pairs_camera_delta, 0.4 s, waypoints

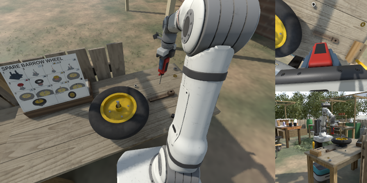R 153 -155 710, 0 66 76, 71 -53 46, 42. Base. Head -7 49. Camera 757, 0 -66 -75

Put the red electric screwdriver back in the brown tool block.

position x=+131 y=-25 z=+47 rotation rx=-0.1 ry=+5.8 rz=+6.6 grip=-10 | base forward=+0 left=+0 turn_left=+0.0
